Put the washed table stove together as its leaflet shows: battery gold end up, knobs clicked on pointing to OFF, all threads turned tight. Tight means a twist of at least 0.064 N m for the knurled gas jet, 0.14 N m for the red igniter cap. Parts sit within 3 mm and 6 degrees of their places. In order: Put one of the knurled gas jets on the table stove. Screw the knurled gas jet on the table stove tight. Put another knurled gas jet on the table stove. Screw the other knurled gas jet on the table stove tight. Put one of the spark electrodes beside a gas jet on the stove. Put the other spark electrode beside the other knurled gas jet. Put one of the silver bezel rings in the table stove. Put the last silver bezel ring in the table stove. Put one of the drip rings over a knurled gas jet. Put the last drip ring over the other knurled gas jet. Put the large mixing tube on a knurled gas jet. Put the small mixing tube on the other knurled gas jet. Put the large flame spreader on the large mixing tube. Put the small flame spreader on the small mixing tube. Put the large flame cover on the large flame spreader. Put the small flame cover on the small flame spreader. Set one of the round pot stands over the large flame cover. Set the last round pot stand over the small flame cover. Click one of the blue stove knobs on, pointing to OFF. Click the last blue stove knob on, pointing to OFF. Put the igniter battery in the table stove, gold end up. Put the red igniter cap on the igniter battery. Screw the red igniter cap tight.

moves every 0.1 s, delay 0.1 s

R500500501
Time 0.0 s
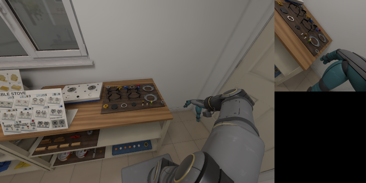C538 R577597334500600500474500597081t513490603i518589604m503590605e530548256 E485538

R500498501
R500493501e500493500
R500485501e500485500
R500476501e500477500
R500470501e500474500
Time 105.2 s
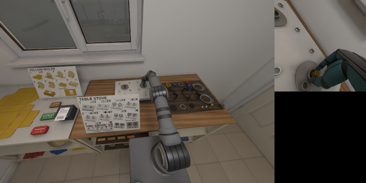C549 R519663426500600500465500594009t511524605i516554606m505537560e530589329 E494549

Rt496508499i505493499
Rt504510499i498490498
Rt510512498i494488497
Rt511507499
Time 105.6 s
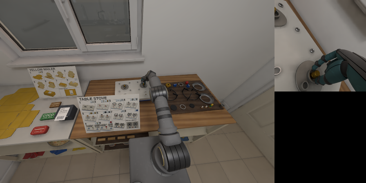C549 R519663426500600500465500594000t503531605i524547606m505537560e530589329 E494549

hold
Rt510507499i496493497
Rt510508498i496492497
Rt510509497i495492496
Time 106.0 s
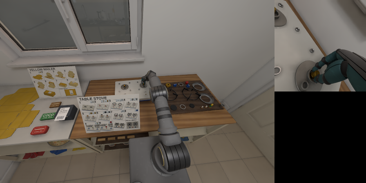C549 R519663426500600500465500594000t506531605i522546606m505537560e530589329 E494549

Rt510510496i495491496
Rt510511496
Ri497489496
Rt508513496
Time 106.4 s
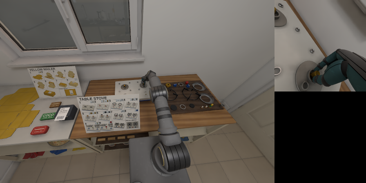C549 R519663426500600500465500594002t510528605i516549606m505537560e530589329 E494549

Rt503500500i498501500
Rt502498500i499503500
Rt501496500i499505500
Rt499497499i501503499
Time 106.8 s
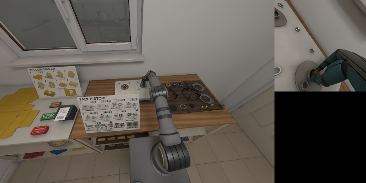C549 R519663426500600500465500594005t514527605i513552607m505537560e530589329 E494549

Rt494498500i506501500
Rt489502500i510498500
Rt488505500i511495500
Rt493507499i507494499
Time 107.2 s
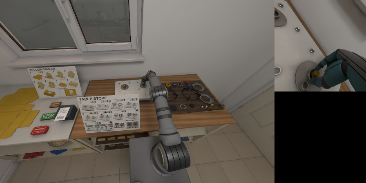C549 R519663426500600500465500594009t509524605i518554606m505537560e530589329 E494549

Rt500509499i500492499
Rt508511499i495489498
Rt510512498i494488496
Rt510507499i495492497
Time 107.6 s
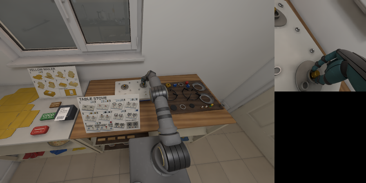C549 R519663426500600500465500594000t504532605i523546606m505537560e530589329 E494549

Rt510507499
Rt511507498
Rt510509497i496492496
Rt510510496i496491496
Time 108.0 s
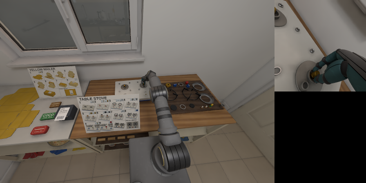C549 R519663426500600500465500594000t506530605i520547606m505537560e530589329 E494549

Rt510511496i496490496
Ri497489496
Rt508513496
hold
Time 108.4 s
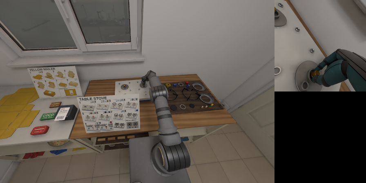C549 R519663426500600500465500594003t511528605i515550606m505537560e530590329 E494549

Rt502499500i499502500
Rt502496500i499505500
Rt501496500
Rt497497500i504503500
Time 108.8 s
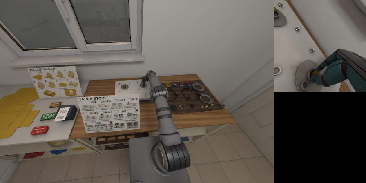C549 R519663426500600500465500594005t513527605i513551606m505537560e530590329 E494549

Rt491500500i509499500
Rt487504500i511496500
Rt490507499i509494499
Rt497508499i503493499
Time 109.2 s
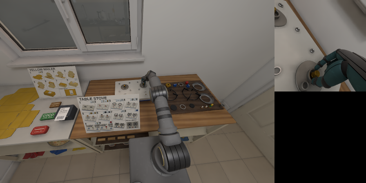C549 R519663426500600500465500594008t507525606i521553606m505537560e530589329 E494549

Rt506511499i497490498
Rt510512498i494488497
Rt511507499i495491498
hold
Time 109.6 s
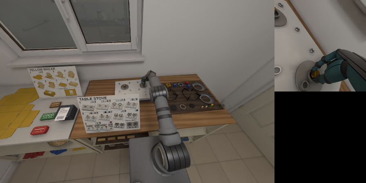C549 R519663426500600500465500594000t504532605i523545606m505537560e530589329 E494549

Rt510507498i496492497
Ri496492496
Rt510510497i495491496
Rt510511496
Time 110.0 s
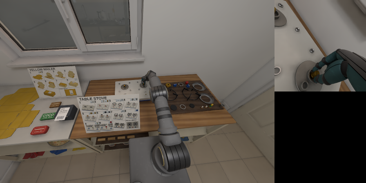C549 R519663426500600500465500594000t506530605i521546606m505537560e530589329 E494549

Ri496490496
Rt509513496
Rt508513496
Rt504500500i498501500
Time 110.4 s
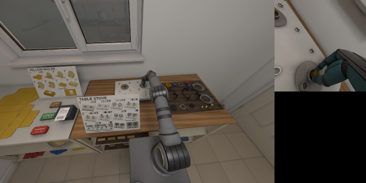C549 R519663426500600500465500594003t510528605i515549607m505537560e530590329 E494549

Rt503497500i498504500
Rt503496499i498505499
Rt499497499i501503499
Rt493499500i507501500
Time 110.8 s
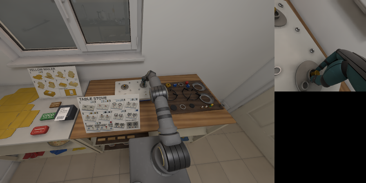C549 R519663426500600500465500594007t514526605i513553606m505537560e530589329 E494549

Rt488503500i510497500
Rt488506500i511495500
Rt494507500i505493500
Rt502509500i499491499
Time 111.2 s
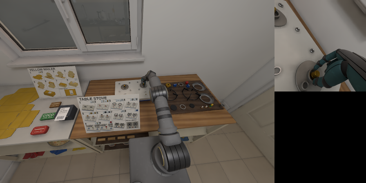C549 R519663426500600500465500594006t504526605i523552606m505537560e530589329 E494549

Rt509511499i494488497
Rt510511498i494488496
Rt511507498i496493497
Ri496493497
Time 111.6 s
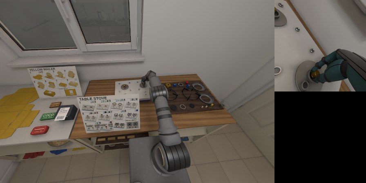C549 R519663426500600500465500594000t504532605i522545606m505537560e530589329 E494549

hold
Rt510509497i496491496
Ri496490496
Rt510511496i496490496
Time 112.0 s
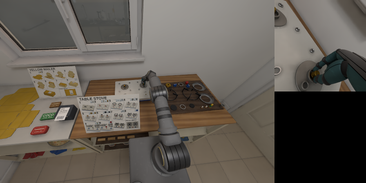C549 R519663426500600500465500594000t507530605i520548606m505537560e530589329 E494549

Rt509512496
Ri498489496
hold
Rt503498500i498503500
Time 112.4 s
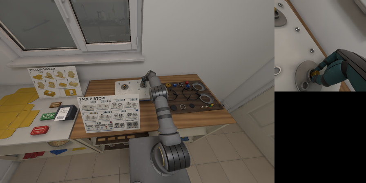C549 R519663426500600500465500594003t512528605i515550606m505537560e530590329 E494549

Rt502496500i498505500
Rt500496500i500505500
Rt495498500i504502500
Rt490501500i510499500
